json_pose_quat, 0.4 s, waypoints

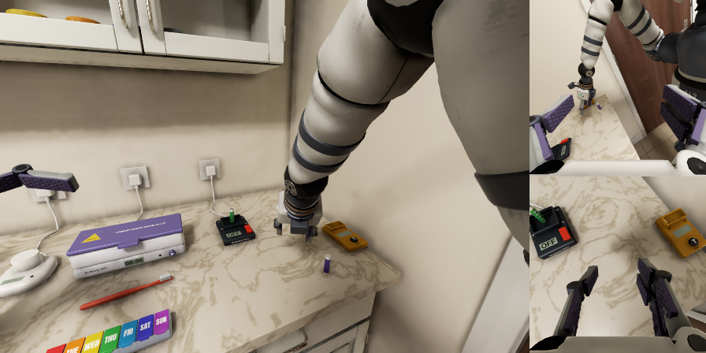R 474 -287 105, 52 -27 -81, -48 -88 -2, 60. L 317 88 292, -29 -95 -14, -87 32 -38, 120. Camera 87 -37 402, 87 -38 -33, -40 -92 0
{"right": {"position": [0.474, -0.287, 0.105], "rotation": [0.066, 0.920, -0.240, 0.302], "gripper": 0.060}, "left": {"position": [0.317, 0.088, 0.292], "rotation": [0.442, 0.319, -0.683, 0.486], "gripper": 0.120}}

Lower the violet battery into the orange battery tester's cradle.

{"right": {"position": [0.388, -0.327, 0.095], "rotation": [0.101, 0.898, -0.324, 0.279]}, "left": {"rotation": [0.441, 0.320, -0.683, 0.486]}}
